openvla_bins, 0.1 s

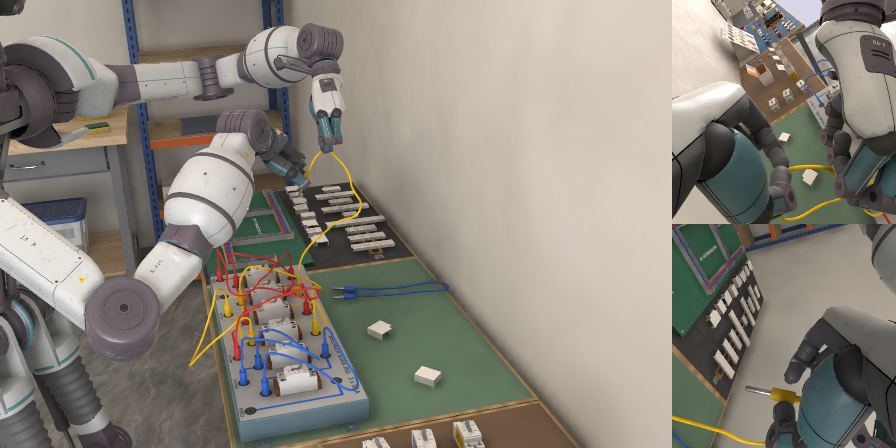R -65 -102 1621, 68 56 47, -18 -49 85, 11, tips 24 36 133, 26 81 135, 8 54 93. L -20 -160 1607, 4 93 35, -25 -34 91, 0, tips 25 -49 134, 28 -65 136, 9 -56 78. Base. Camera 843, -4 -92 -38

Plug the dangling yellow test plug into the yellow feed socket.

130 128 129 128 128 128 25 128 128 128 128 128 128 128 128 128 128 128 128 128 128 128 1 128 128 128 128 128 128 128 128 128 128 128 128
